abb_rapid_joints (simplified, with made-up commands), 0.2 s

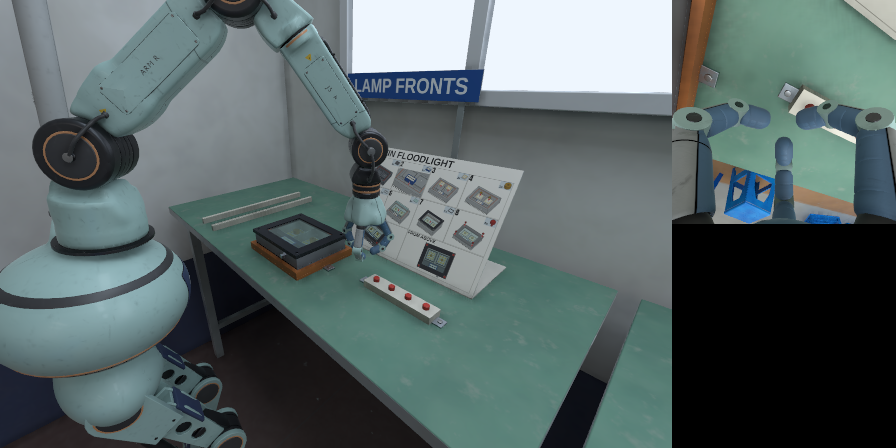R joints 28 36 103 6 35 53, 427 -240 74, 0 0 -100, 6 -100 0, 27, tips 0 -23 132, 18 11 132, -18 11 132. Torso joints 291. Base. Camera -19 -722 450, 55 73 -41, 80 -61 -1
MoveAbsJ [28.5,36.4,103.1,6.2,34.6,53.3], v10, fine, tool0;
g_MoveTo 27.1;
Set_thumb [0.0,-22.5,132.3];
Set_index [18.0,10.5,132.4];
Set_middle [-18.4,10.6,132.4];
Set_torso [290.6];
Set_base [0.0,0.0,0.0];

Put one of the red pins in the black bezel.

MoveAbsJ [30.8,40.6,99.2,6.1,33.9,50.6], v200, fine, tool0;
g_MoveTo 14.6;
Set_thumb [0.0,-20.5,131.3];
Set_index [14.0,7.5,130.4];
Set_middle [-13.4,7.6,130.4];
Set_base [-0.1,0.0,0.0];
